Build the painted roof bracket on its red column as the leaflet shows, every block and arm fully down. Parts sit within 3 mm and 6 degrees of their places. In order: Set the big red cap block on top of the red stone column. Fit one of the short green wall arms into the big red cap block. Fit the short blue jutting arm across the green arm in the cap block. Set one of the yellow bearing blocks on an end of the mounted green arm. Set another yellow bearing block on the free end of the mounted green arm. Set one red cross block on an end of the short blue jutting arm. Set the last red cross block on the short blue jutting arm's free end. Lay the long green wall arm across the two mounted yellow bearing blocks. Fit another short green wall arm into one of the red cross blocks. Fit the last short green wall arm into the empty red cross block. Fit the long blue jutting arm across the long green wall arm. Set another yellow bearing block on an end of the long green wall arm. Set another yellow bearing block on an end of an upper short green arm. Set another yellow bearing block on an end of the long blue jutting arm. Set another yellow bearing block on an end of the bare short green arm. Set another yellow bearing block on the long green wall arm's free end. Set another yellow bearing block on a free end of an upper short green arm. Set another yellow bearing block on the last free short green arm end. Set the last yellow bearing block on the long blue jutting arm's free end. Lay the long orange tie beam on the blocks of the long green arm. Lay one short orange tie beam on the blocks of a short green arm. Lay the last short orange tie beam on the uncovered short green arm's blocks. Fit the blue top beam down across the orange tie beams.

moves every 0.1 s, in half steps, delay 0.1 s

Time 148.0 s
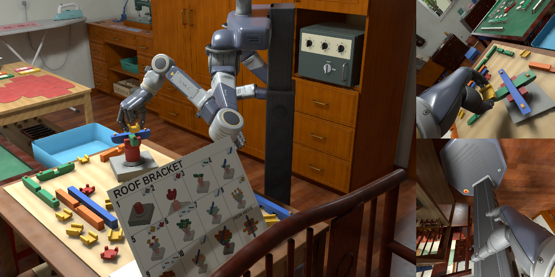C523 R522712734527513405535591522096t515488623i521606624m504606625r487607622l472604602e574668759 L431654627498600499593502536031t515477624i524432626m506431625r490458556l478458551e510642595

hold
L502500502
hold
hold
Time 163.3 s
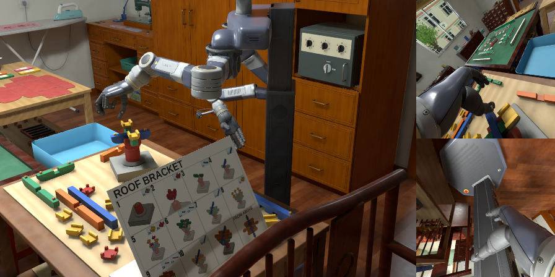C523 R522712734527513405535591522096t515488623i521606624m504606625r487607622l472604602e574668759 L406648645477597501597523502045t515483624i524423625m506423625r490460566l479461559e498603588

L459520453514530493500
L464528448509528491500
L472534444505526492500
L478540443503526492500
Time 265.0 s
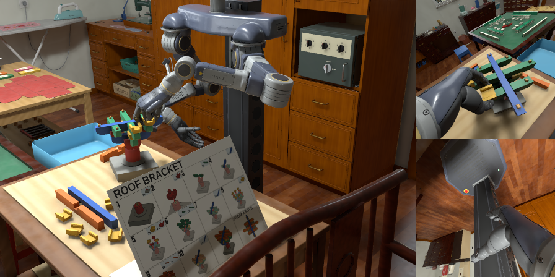C523 R484712738592513463504591541096t515488623i521606624m504606625r487607622l472604602e496668794 L443648631486594532592500540032t514478624i524432626m506431625r490457556l478458551e551618612

Lt500502500i500497500m500497500
Lt500503500i500496500m500496500
Lt500505500i500492500m500493500r500501502l500501501
Lt501503500m500495500r500502505l501503503
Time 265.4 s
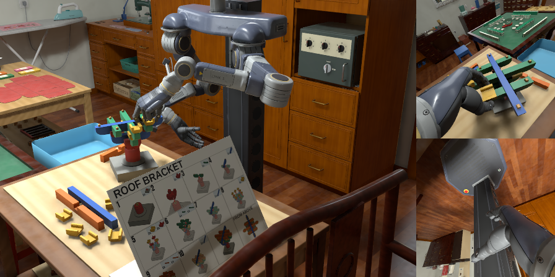C523 R484712738592513463504591541096t515488623i521606624m504606625r487607622l472604602e496668794 L443648631486594532592500540037t514481625i524429626m506428625r490457556l478458551e551618612

Li500496500r500501504l500502504
Lr500503504l501502506
Lr500502504
L500496502l501500504
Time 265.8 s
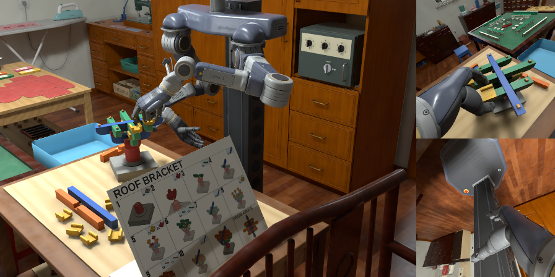C523 R484712738592513463504591541096t515488623i521606624m504606625r487607622l472604602e496668794 L443648631486594532592500540046t515484624i524423626m506423625r490460561l478461556e551618612

L500490502
L500480502r500500502l500500502
L502470504
L502464504
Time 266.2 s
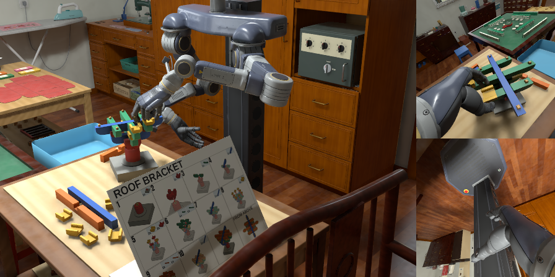C523 R484712738592513463504591541096t515488623i521606624m504606625r487607622l472604602e496668794 L443645631486594532592500540046t515484624i524423626m506423625r490461565l478461559e550616611

L500460504r500499501e494474498
Re496494502 L500468502e496476498
L500486502
hold
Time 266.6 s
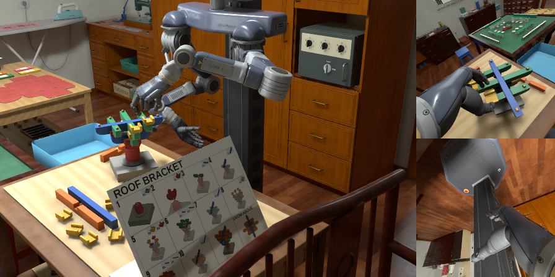C523 R484712738592513463504591541096t515488623i521606624m504606625r487607622l472604602e496666794 L443638631486594532592500540046t515484624i524423626m506423625r490460566l478461560e549612611

hold
hold
B500501498
B498503492
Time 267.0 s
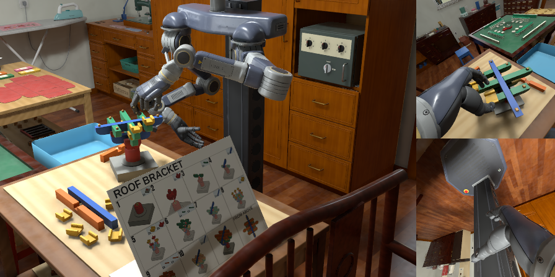C523 R484712738592513462504591541096t515488623i521606624m504606625r487607622l472604602e496667794 L443638631486594532592500540046t515484624i524423626m506423625r490460566l478461560e549612611

B496506483
B494510473
B493513464
B491516456
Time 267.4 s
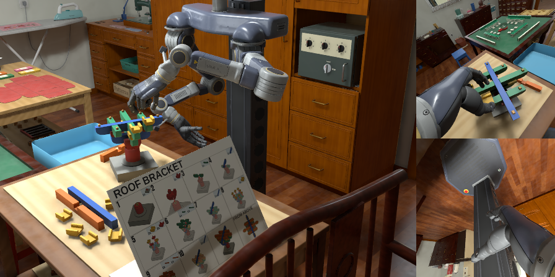C523 R488712739589513455507591541096t515488623i521606624m504606625r487607622l472604602e505667794 L440638636488594533595500533046t515484624i524423626m506423625r490460566l478461560e544612607

B490518448
B489521441
B487524435
B486526430
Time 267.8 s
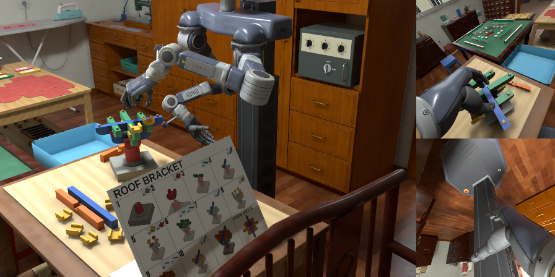C523 R499712739579513441514591539096t515488623i521606624m504606625r487607622l472604602e525667791 L433638647495594534599500515046t515484624i524423626m506423625r490460566l478461560e530612600

B486527426
B486528423
B485529421
B485529420
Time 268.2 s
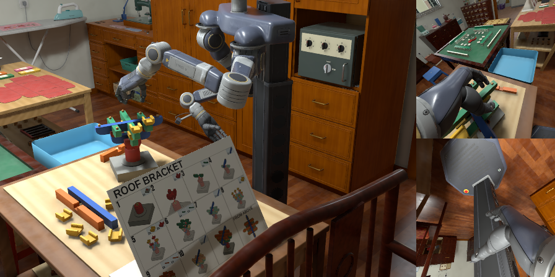C523 R513712737563513424523591534096t515488623i521606624m504606625r487607622l472604602e550667781 L427638662503594535600500492046t515484624i524423626m506423625r490460566l478461560e511612594

B485529419
B485529421
B485528423
B486527427
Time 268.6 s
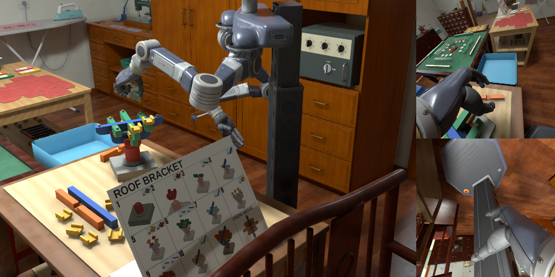C523 R526712732543513411531591528096t515488623i521606624m504606625r487607622l472604602e573667766 L425638680511594533595500468046t515484624i524423626m506423625r490460566l478461560e490612594

B487525431
B488523437
B489520443
B490518450
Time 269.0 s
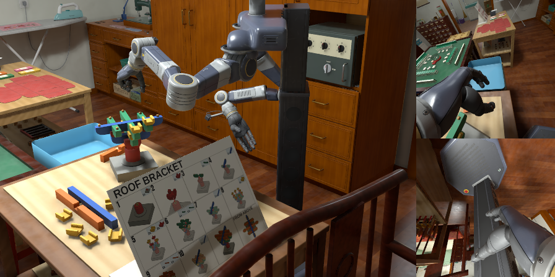C523 R534712725527513405535591522096t515488623i521606624m504606625r487607622l472604602e585667753 L426638692517594531588500452046t515484624i524423626m506423625r490460566l478461560e476612596

B492515457
B493512466
B495509475
B497506484
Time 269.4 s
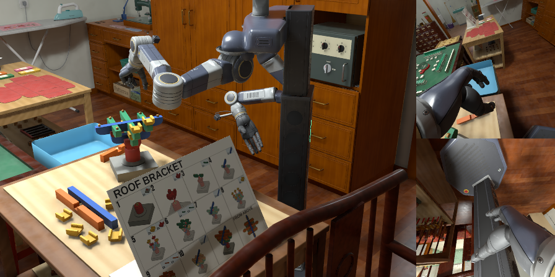C523 R540712720514513402538591518096t515488623i521606624m504606625r487607622l472604602e595667739 L428638701520594528581500441046t515484624i524423626m506423625r490460566l478461560e464612600

B499502493
hold
hold
hold
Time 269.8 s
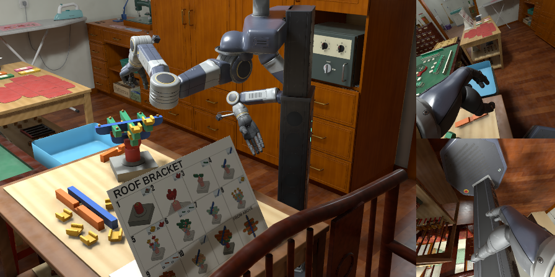C523 R540712720513513402538591517096t515488623i521606624m504606625r487607622l472604602e595667738 L428638703521594528580500440046t515484624i524423626m506423625r490460566l478461560e463612600

hold
hold
hold
hold
L502498494500498500500
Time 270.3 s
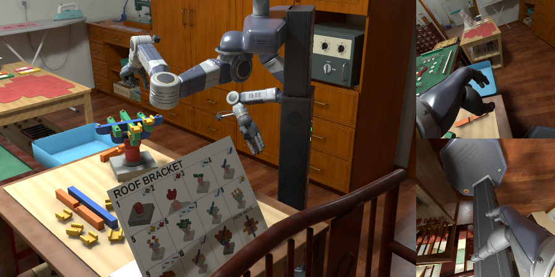C523 R540712720513513402538591517096t515488623i521606624m504606625r487607622l472604602e595667738 L428638702521594528580500440046t515484624i524423626m506423625r490460566l478461560e463612600

L501498486500494500500
L498498472498490502500
L495498460498486502500
L492498444496482502500
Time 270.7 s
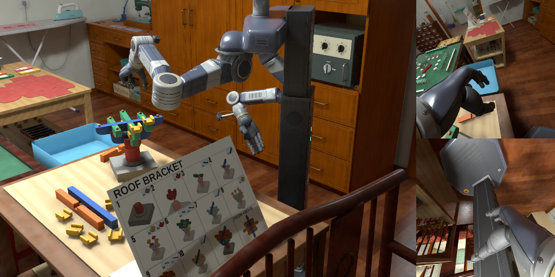C523 R540712720513513402538591517096t515488623i521606624m504606625r487607622l472604602e595667738 L427638698518594529583500445046t515484624i524423626m506423625r490460566l478461560e465612598

L489500429496476502500e545490461
L486500413494470502500
L485498401494466502500
L485498391494462502500e569492457
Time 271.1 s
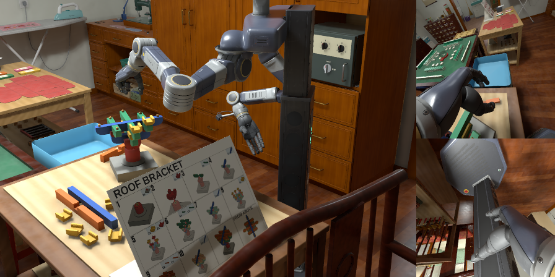C523 R540712720513513402538591517096t515488623i521606624m504606625r487607622l472604602e595666738 L423638678510595529594500466046t515484624i524423626m506423625r490460566l478461560e479611587

L482498381492458503500e573490459
L480498377490456503500e568492467
L480498377490456501500e566490471
L480498377492458501500e559486480
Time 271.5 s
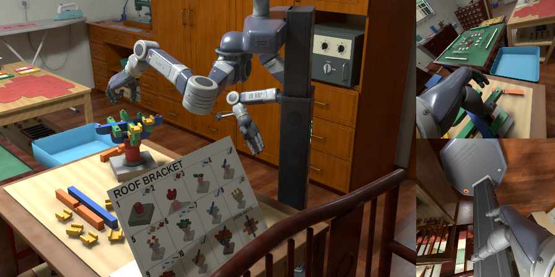C523 R540712720513513402538591517096t515488623i521606624m504606625r487607622l472604602e595667738 L418638651500597524600501498046t515484624i524423626m506423625r490460566l478461560e494609579

L480500377492458501500e551486485
L480500377490456499500e539488489
L478498379490456499500e532484492
L478498379492456499500e520486497
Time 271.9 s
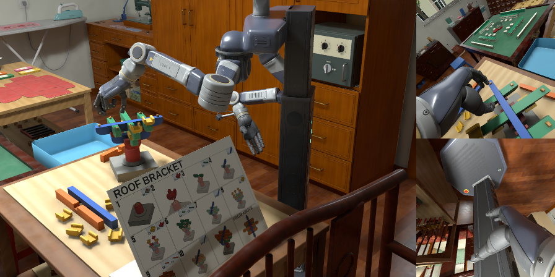C523 R540712720513513402538591517096t515488623i521606624m504606625r487607622l472604602e595667738 L413638623493598517595501530046t515484624i524423626m506423625r490460566l478461560e504607577

L478500377492456497500e514486497
L478510377492456497500e504488500
L478524379492458497500e500494500
L478542379492458497500e488504503
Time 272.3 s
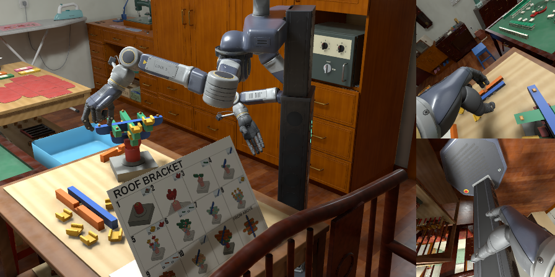C523 R540712720513513402538591517096t515488623i521606624m504606625r487607622l472604602e595667738 L408641595492599510580501560046t515484624i524423626m506423625r490460566l478461560e505604576

L476556379492456497500e480514503
L476570379494456494500e468522504
L476580381494458494500e459530511
L478586389494460494500e453536513
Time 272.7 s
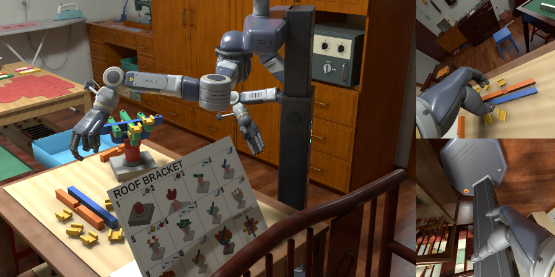C523 R540712720513513402538591517096t515488623i521606624m504606625r487607622l472604602e595667738 L402656568494600503557501582046t515484624i524423626m506423625r490460566l478461560e499609578

Re500504500 L479586399494464496500e447534520
L482584413496468496500e447540524
L483580429496474496500e444534528
L488574445496478496500
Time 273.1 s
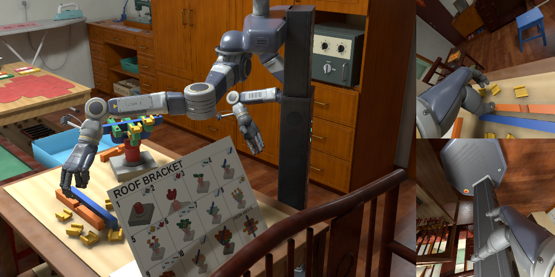C523 R540712720513513402538591517096t515488623i521606624m504606625r487607622l472604602e595667738 L399675547498600500535501594046t515484624i524423626m506423625r490460566l478461560e487617583

L489556457496484498500
L492536472498490500500
L497522486498494500500
L498508496
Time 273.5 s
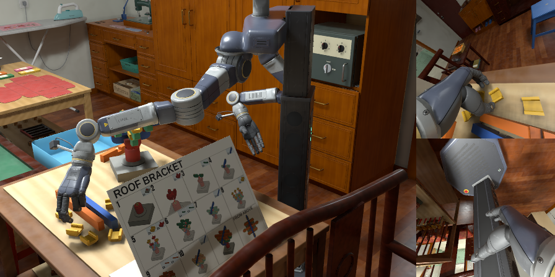C523 R540712720513513402538591517096t515488623i521606624m504606625r487607622l472604602e595667738 L397684540500600498526502597046t515484624i524423626m506423625r490460566l478461560e480621587

L500502502
hold
hold
hold
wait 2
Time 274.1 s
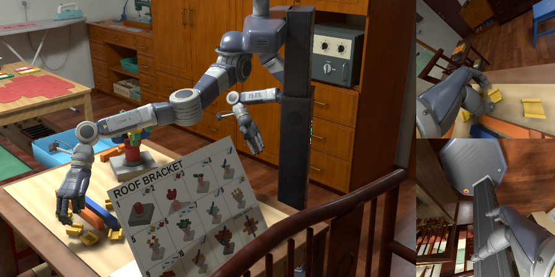C523 R540712720513513402538591517096t515488623i521606624m504606625r487607622l472604602e595667738 L397684540500600498526502597046t515484624i524423626m506423625r490460566l478461560e480621588

L502496504
hold
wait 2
L500506502
L500516504
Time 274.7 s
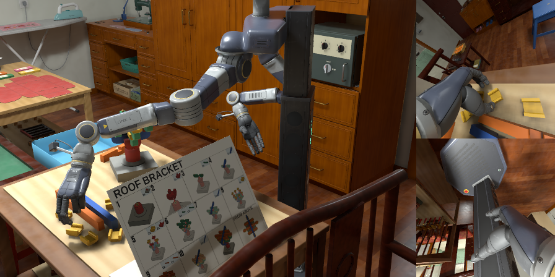C523 R540712720513513402538591517096t515488623i521606624m504606625r487607622l472604602e595667738 L397684540500600498526502597046t515484624i524423626m506423625r490460566l478461560e480622588

L502526504
L504532502
L502532502
L502526502
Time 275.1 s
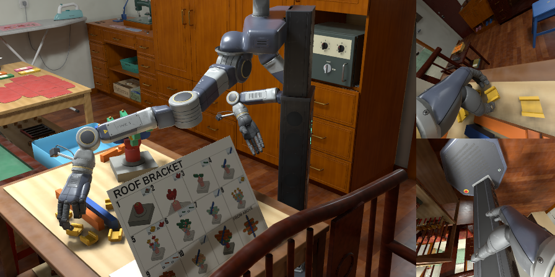C523 R540712720513513402538591517096t515488623i521606624m504606625r487607622l472604602e595667738 L397690540500600498526502597046t515484624i524423626m506423625r490460566l478461560e479624589

L502518502
L502514502
L502508500
L502502500
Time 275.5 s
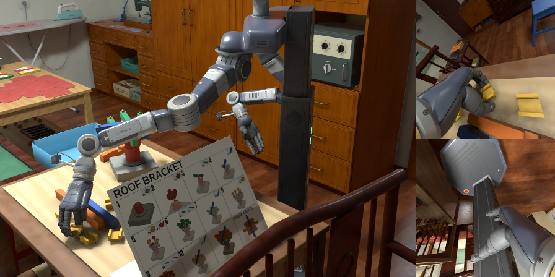C523 R540712720513513402538591517096t515488623i521606624m504606625r487607622l472604602e595667738 L397695540500600498526502597046t515484624i524423626m506423625r490460566l478461560e478627590

hold
L502498502
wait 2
Lt500495500i500507500m500505500
hold
Lt500495500i499507500m500505500
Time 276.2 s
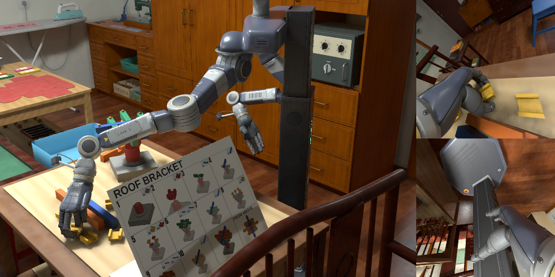C523 R540712720513513402538591517096t515488623i521606624m504606625r487607622l472604602e595667738 L397696540500600498526502597041t515482625i524426626m506426625r490460566l478461560e478627590

Lt500495500i499507500m500505500
Lt500496500i500507500m500505500
Lt500501500i500502499m500505500
Lt500494499i500504499m500501500
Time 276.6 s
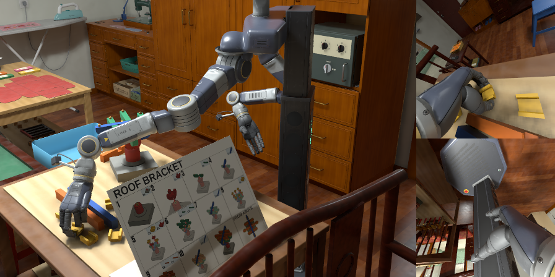C523 R540712720513513402538591517096t515488623i521606624m504606625r487607622l472604602e595667738 L397696540500600498526502597033t515479625i524432626m506430626r490460566l478461560e478627590

Lt501487497i499505498m500502498r500500497l501499498
Lt501482496i499507498m500504498
Li499508498m500506498r500500497l501499497
L502492504i499510498m500507498r500500497l501500498
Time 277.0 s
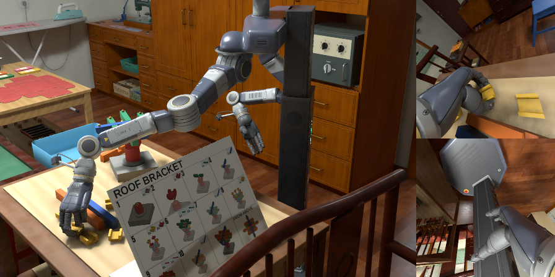C523 R540712720513513402538591517096t515488623i521606624m504606625r487607622l472604602e595667738 L396696540500600498526502597032t515478624i524432626m506430625r490460564l479460558e478627590

L503484510500506500500t502485497l500500498
L503468518500514500500r500500497l500500498e527482480
L506448528500522500500e540472469
L507428542500532500500r500499497l500499498e552466464
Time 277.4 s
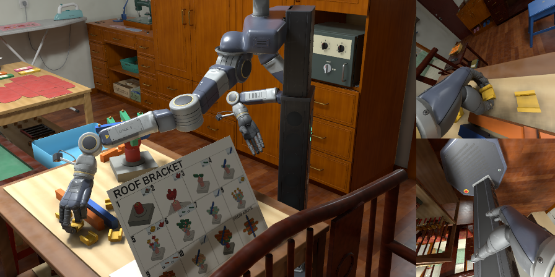C523 R540712720513513402538591517096t515488623i521606624m504606625r487607622l472604602e595667738 L396691543500600498533502594031t515478624i524432626m506431625r490460560l479460555e483624586

L506414554502542500500e558464466
L505404568502554500500e556458468
L507402580500564500500r500499498l500499498
L508402590500572500500
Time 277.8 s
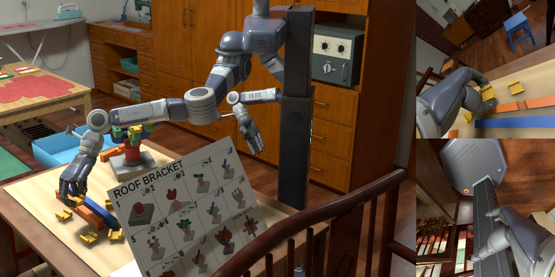C523 R540712720513513402538591517096t515488623i521606624m504606625r487607622l472604602e595668738 L397673556499600498563502577031t515478624i524433626m506431625r490459558l478459553e496615579

L506400596502576500500
L507404598502580500500t502485497r500499499l500500499e528474492
Re500496500 L507410600502580500500e516476495
L505422600502580500500e500484498
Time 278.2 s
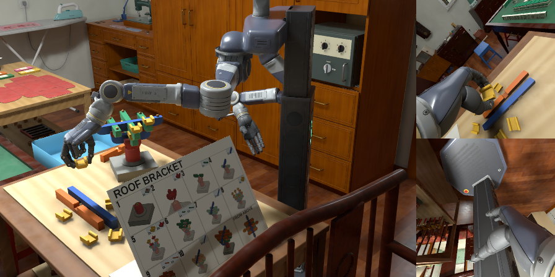C523 R540712720513513402538591517096t515488623i521606624m504606625r487607622l472604602e595666738 L399652576498600499595502531031t515478624i524433626m506431625r490458556l478458552e503609577

L507440600502580500500e486502503
L505456600502580502500e476510506
Re500494500 L505480600502582500500e465518510
L505492600502580500500e451520515
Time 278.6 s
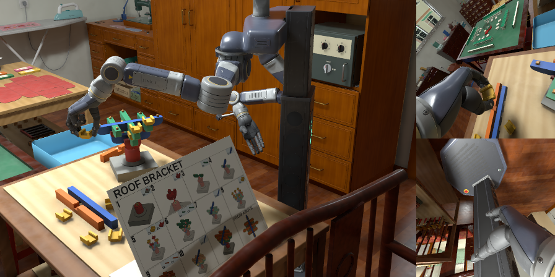C523 R540712720513513402538591517096t515488623i521606624m504606625r487607622l472604602e595668738 L400641598498600500596502472031t515478624i524433626m506431625r490457556l478458551e498611578

L505496598502578500500e447520520
L506500590502572500500e445514522
L505498580502562500500
L504496566500552500500
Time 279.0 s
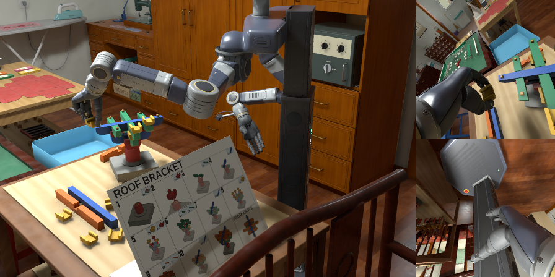C523 R540712720513513402538591517096t515488623i521606624m504606625r487607622l472604602e595667738 L401641618498600502566502425031t515478624i524433626m506431625r490457556l478458551e487613583

L506496554500544500500
L505498542500534500500t503484496
L504500530500522500500
L503500518500512500500
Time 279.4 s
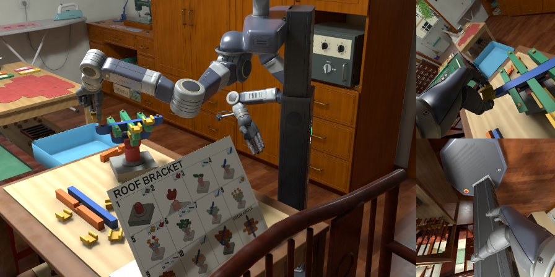C523 R540712720513513402538591517096t515488623i521606624m504606625r487607622l472604602e595667738 L401641629499600502540502408031t516478624i524432626m506431625r490457556l478458551e479614587

L505500508502506500500
L504504502
L502508502500500500500
L502510502e504498498
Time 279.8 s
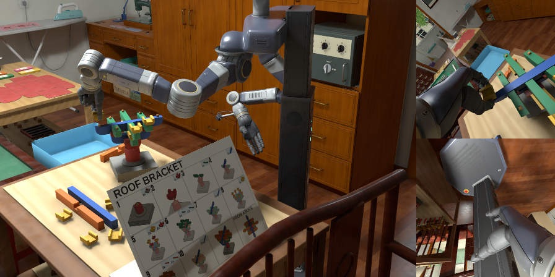C523 R540712720513513402538591517096t515488623i521606624m504606625r487607622l472604602e595667738 L401642630499600503536503407031t517478624i524432626m506431625r490457556l478458551e479615587

L502508502t501485497i498510497
L502504500
hold
hold
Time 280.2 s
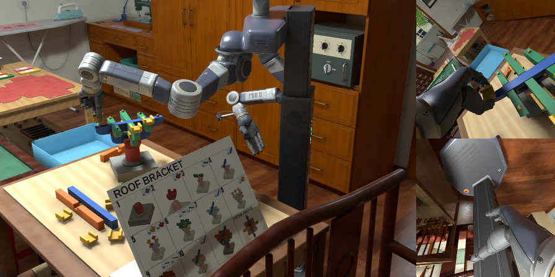C523 R540712720513513402538591517096t515488623i521606624m504606625r487607622l472604602e595667738 L401643630499600502536502407031t516478624i524433626m506431625r490457556l478458551e479615587

hold
L502500502500496500500
L500502502502494500500
L500502502502494498500
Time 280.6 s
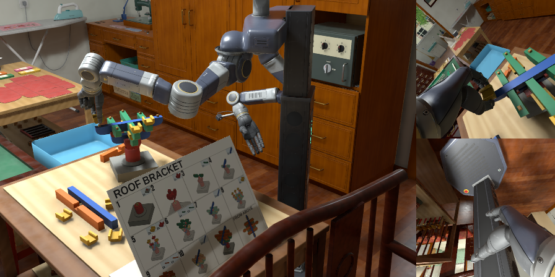C523 R540712720513513402538591517096t515488623i521606624m504606625r487607622l472604602e595667738 L401644630499600503538503408031t516478624i524433626m506431625r490457556l478458551e479615587

L502502502502496498500
L502506502
L502510502
L502510502t500484497i499509498
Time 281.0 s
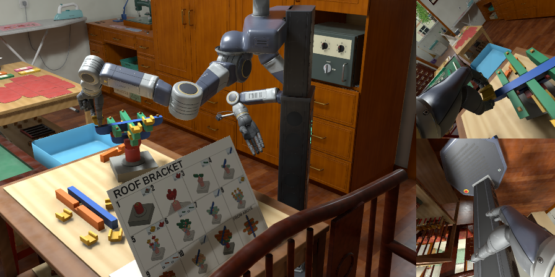C523 R540712720513513402538591517096t515488623i521606624m504606625r487607622l472604602e595667738 L401646630500600504540503408031t516478624i524433626m506431625r490457556l478458551e479616587

L504510502
hold
L502502500
hold
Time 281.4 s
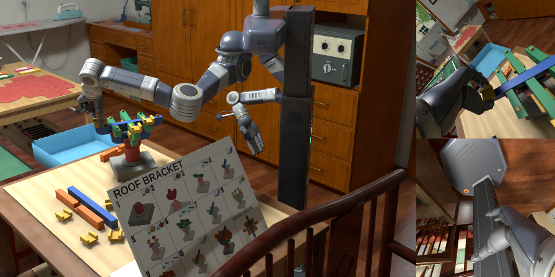C523 R540712720513513402538591517096t515488623i521606624m504606625r487607622l472604602e595667738 L401647630500600504540503408031t515478625i524433626m506431625r490457556l478458551e480618587

hold
hold
L502498504498498500500
L502498506498496500500
hold
